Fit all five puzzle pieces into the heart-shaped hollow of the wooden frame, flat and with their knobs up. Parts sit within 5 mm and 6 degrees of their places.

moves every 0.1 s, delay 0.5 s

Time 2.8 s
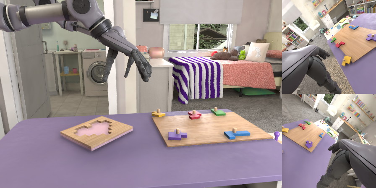C516 R490534412500600500599500513096t515488623i526605624m505606625r484606622l460602603e385488412 L497554525500600500401500487096t515512623i526395624m505394625r484394622l460398603e398475517

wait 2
Rr501490501l500498501
Rr504458494l505476507
Rr505437467l511447495
Rr504448447l512439467
Rr501477456l507461453
Rr500496478l502489465
Rr500499493l499502485
Rr500500495l500501494
R500501495500502500500t500503501i500497501m500496500 L499500505
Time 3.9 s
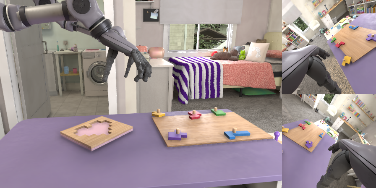C516 R489534412500600500599500513096t515488623i526605624m505606625r488564614l466576610e385488412 L497554525500600500401500487096t515512623i526395624m505394625r484394622l460398603e398475517

R499503486500504500500t500507501i499493501m500493500 L498501513501499499500
R498505475500507500500t500510501i499490501m500490500 L496502523503497499500
R497507466500509500500t500511501i499490500m500489500 L494502531504497499500
R496509458500512500500t500510500i499490500m500489500 L492500539505497498500
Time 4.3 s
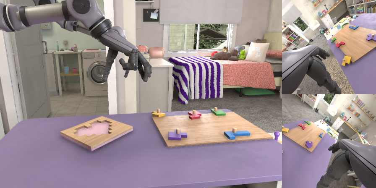C516 R489534412500600500599500513096t515488623i526605624m505606625r489540570l473538563e385488412 L497554525500600500401500487096t515512623i526395624m505394625r484394622l460398603e398475517

R496511453500514500500t500511500i499490500m500489500 L490500544505496498500
R496512450500515500500t500511500i499489500m500489500 L488498546506496498500
R497510450500514500500t500511500i499490500m500489500 L487496545506496497500
R496510449499514500500t500511500i499490500m500489500 L485494545507496497500
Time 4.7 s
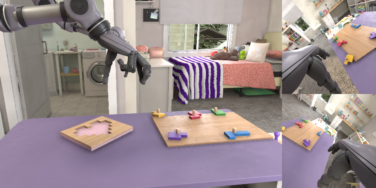C516 R489535407500600500600500507089t515495624i525598626m505600625r489540566l473538560e384488408 L496554530501600502401501485096t515512623i526395624m505394625r484394622l460398603e397476519

R495511450499515500500t500510500i499490500m500489500 L484492544507497497500
R496511449499515499500t500509500i499489500m500489500 L482488544507497496500
R496511449499515499500t500509500i499494500m500495500 L478485541507497495500
R496510454500513500500t500503500i500495500m500496500 L477483532507498494500
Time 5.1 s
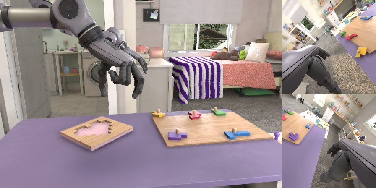C516 R488540387500600501599500488063t515508625i524585626m505586625r489540566l473538560e383485396 L492554549503599510402505480096t515512623i526395624m505394625r484394622l460398603e391481526

R497508460500512500500t500504500m500498500 L478481524506499494500
R498507469499509500500t500503499i500496499m500497499l500500499 L482482515504500495500
R499505478499506500500t501512497i499494498m500493498r500500497l500500498 L486486507503500496500
R499503486499504500500t500501500i500501500m500499500r500499500l500500499 L491490502502500497500
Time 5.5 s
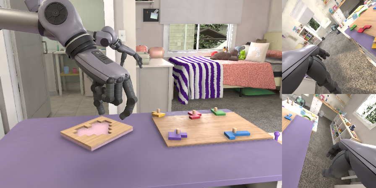C516 R486544364500600500594500466037t515520625i523572626m505572625r489540566l473538560e384481387 L485550569508598520404513476096t515512623i526395624m505394625r484394622l460398603e382485534

R499501491499503500500i500502501m500501501r500500501l500500501 L494494499500500498500
Ri500503501l500500501 L498497500500500499500
Ri500501500
R500501500m500501500
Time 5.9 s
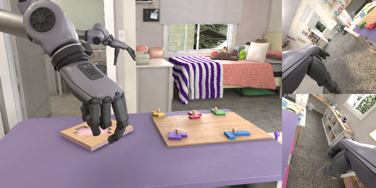C516 R485548347500600501587500450027t515525625i522567626m505568625r489540566l473538560e389477383 L476542580516595528406523476096t515512623i526395624m505394625r484394622l460398603e369489539

hold
hold
B501500503
B505499510
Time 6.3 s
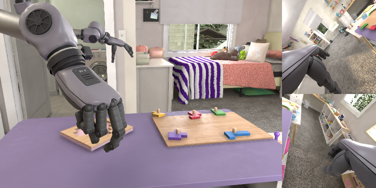C516 R484549343500600500585500447024t515527624i522567626m505566625r489540566l473538559e390477382 L473539580519594529407526476096t515512623i526395624m505394625r484394622l460398603e364490539

L500500500 B511498521
B516498532
B521497542
B525496552
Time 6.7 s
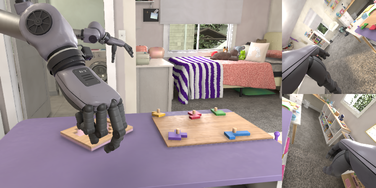C516 R484549342500600500585500447026t515527624i522567625m505567625r489540567l473538559e390477383 L473539580519594529407526476096t515512623i526395624m505394625r484394622l460398603e364490539

B529496559
B532496565
B535496572
R501499501 B538496577
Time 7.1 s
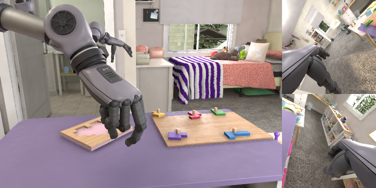C516 R496549350500600500587500452026t515527624i522567625m505567625r489540567l473538559e400477385 L471539587517594530408526471096t515512623i526395624m505394625r484394622l460398603e365490539

B539496579
B539496579
B539496579
B538496578
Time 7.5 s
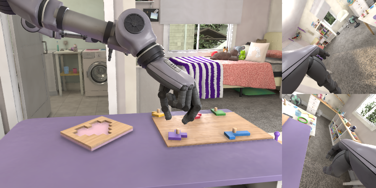C516 R523549373500600499594500465026t515527624i522567625m505567625r489540567l473538559e427477396 L464539604513594532413526458096t515512623i526395624m505394625r484394622l460398603e366490542

B537496576
B535496572
B531496563
B527497556
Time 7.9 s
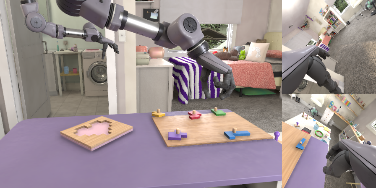C516 R559549418500600499599500487026t515527624i522567625m505567625r489540567l473538559e461477418 L448539628505594534425526439096t515512623i526395624m505394625r484394622l460398603e367490545

B524497550
B520497540
B515497530
B509498519
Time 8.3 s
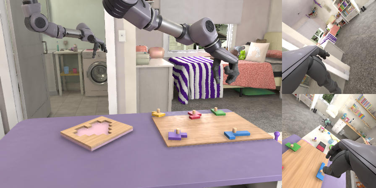C516 R583549469500600499599500511026t515527624i522567625m505567625r489540567l473538559e488477446 L427539648497594535442526423096t515512623i526395624m505394625r484394622l460398603e367490549

B504500509
hold
hold
hold
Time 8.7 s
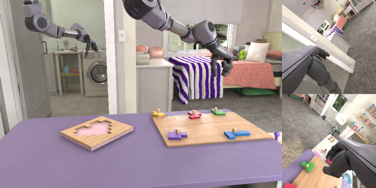C516 R593549508500600500596500527026t515527624i522567625m505567625r489540567l473538559e501477468 L410539660491594534455526415096t515512623i526395624m505394625r484394622l460398603e367490551

hold
hold
R500501500 L500501500
R500505500e500505500 L500505500e500505500
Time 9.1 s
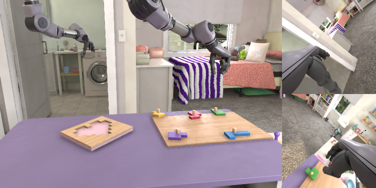C516 R595549520500600500595500531026t515526624i522567625m505567625r489540567l473538559e504477473 L404539662489594533459526413096t515512623i526395624m505394625r484394622l460398603e367490552

R500512500e500512500 L500512500e500512500
R500519500e500518500 L500518500e500518500
R500523500e500521502 L500523500e500520500
R500526500e500522504 L500526500e500521501
R500524500e500521502 L500524500e500521500
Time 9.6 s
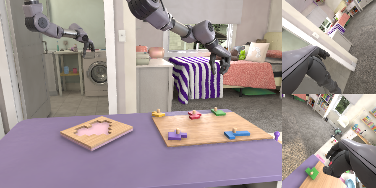C516 R595549520500600500595500531026t515527624i522567625m505567625r489540567l473538559e504477473 L404539662489594533459526413096t515512623i526395624m505394625r484394622l460398603e367490552

R500521500e500521500 L500521500e500521500
R500518500e500520499 L500519500e500520500
R500519500e500520500 L500520500e500520500
R500521500e500521500 L500521500e500521500
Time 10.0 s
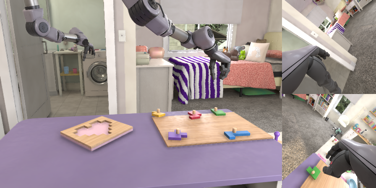C516 R595555520500600500595500531026t515527624i522567625m505567625r489540567l473538559e504484474 L404545662489594533459526413096t515512623i526395624m505394625r484394622l460398603e367497552

R500521500e500521500 L500520500e500521500
R500521500e500521500 L500521500e500521500
R500519500e500520499 L500519500e500520500
R500519500e500520500 L500520500e500520500
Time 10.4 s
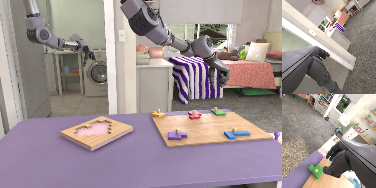C516 R595566520500600500595500531026t515526624i522567625m505567625r489540567l473538559e504492474 L404556662489594533459526413096t515512623i526395624m505394625r484394622l460398603e367506552

R500518500e500520498 L500518500e500520500
R500513500e500519495 L500513500e499520499
R500505500e500511496 L500505500e500511499
hold
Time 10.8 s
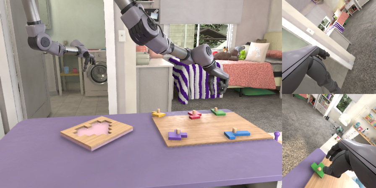C516 R595576520500600500595500531026t515527624i522567625m505567625r489540567l473538559e504502474 L404565662489594533459526413096t515512623i526395624m505394625r484394622l460398603e367515552

hold
R500501500
hold
R500502500t500502500i500499500m500498500
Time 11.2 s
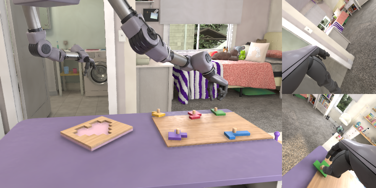C516 R594583520500600500595500531026t515526624i522567625m505567625r489540567l473538559e504510473 L404573662489594533459526413096t515512623i526395624m505394625r484394622l460398603e367523552

R501509498t500505500i500495500m500495500
R501518495t500505500m500495500
R501522495t500505500i500495500m500495500
R501520497t500505500i500495500m500495500
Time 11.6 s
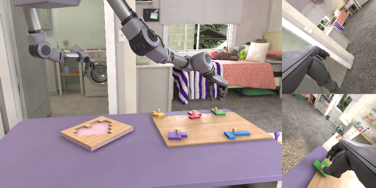C516 R595583520500600500595500531026t515526624i522567625m505567625r489540567l473538559e504511473 L404573662489594533459526413096t515512623i526395624m505394625r484394622l460398603e367524552

R501516499t500504500i500495500m500495500
R501513500t500504499i500497499m500498499r500500499
R501509500t499500500i500499500m500499500
R500506500t500505498i500497499m500497499
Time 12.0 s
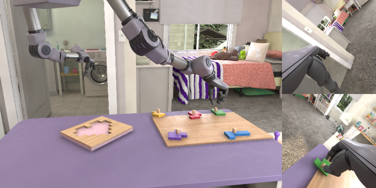C516 R595588519500600500595500531017t515531625i522563625m505563625r489540567l473538559e504511475 L404573662489594533459526413096t515512623i526395624m505394625r484394622l460398603e367524552

Rt501512496i499494498m500494498r500500497l500500498
Rt502518494i499491497m500491496
R499501499t502514496i499493498m500494497r500500497l500500497
Rm500494497r500500497
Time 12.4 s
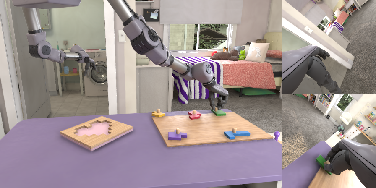C516 R595595518500600500595500531009t515535624i522559625m505558625r489540566l473538559e505510482 L404573662489594533459526413096t515512623i526395624m505394625r484394622l460398603e367524552

Rt501511496l500500498
R500496500r500500497l500500498
R500491499t502512496r500501497l500500498
R496483496500502500500l500500498
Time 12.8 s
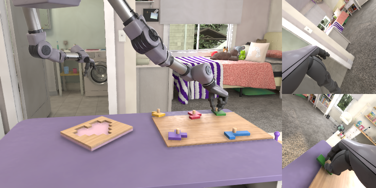C516 R595596518500600500595500531006t515537624i521558625m505557625r489540563l473538558e505510483 L404573662489594533459526413096t515512623i526395624m505394625r484394622l460398603e367524552

R491478492500505500500m500495498r500501497l500501498
R481479485500510500500
R472483479500514500500t501513495m500494497r500501498l500501498
R466490473500517501500t501513496
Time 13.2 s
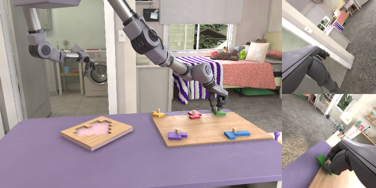C516 R595594518500600500595500531006t515536624i521558625m505557625r489540560l473538555e505510482 L404573662489594533459526413096t515512623i526395624m505394625r484394622l460398603e367524552

R464495471500519501500r500501499l500501499
R463498470500520500500t501512496l500501499 L500500500
R463500471500519500500
R462501470500519501500
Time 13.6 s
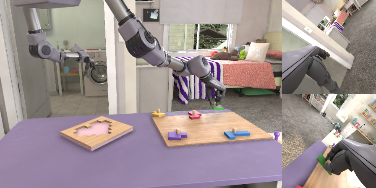C516 R591587515501600499597500524006t515537624i521558625m505557625r488541557l473538553e501512469 L404573662489594533459526413096t515512623i526395624m505394625r484394622l460398603e367524552

R463501471500519501500
R463501470500520501500
R462501470500520501500
R462501470500519500500
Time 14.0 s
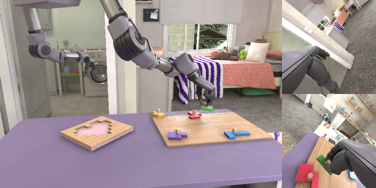C516 R574583501501600499600499493006t515537624i521558625m505557625r488543556l472540551e491513451 L404573662489594533459526413096t515512623i526395624m505394625r484394622l460398603e367524552

R463501470499519500500
R463501471499519501500
R463501471500519501500
R463501471500519501500
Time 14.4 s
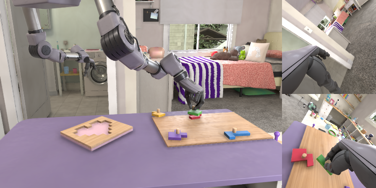C516 R560583490500600500595500468006t515537624i521558625m505557625r488543555l472540551e482511440 L404573662489594533459526413096t515512623i526395624m505394625r484394622l460398603e367524552

R463501471500519501500
R462500470500520501500
R463500470499519501500
R464500471499519501500
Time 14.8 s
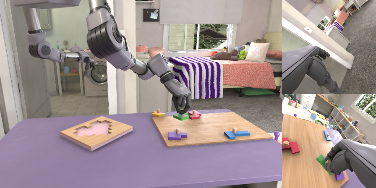C516 R542583475500600500580500440006t515537624i521558625m505557625r488543555l472540551e473509431 L404573662489594533459526413096t515512623i526395624m505394625r484394622l460398603e367524552

R463501471500519500500
R463501471500519500500
R463501471500519501500
R468501474500517501500
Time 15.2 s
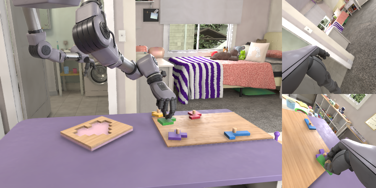C516 R527583464500600500562500421006t515537624i521558625m505557625r488543555l472540551e464504424 L404573662489594533459526413096t515512623i526395624m505394625r484394622l460398603e367524552

R472502477500515501500
R479502483500511501500
R485501488499508500500
R491501493499505500500
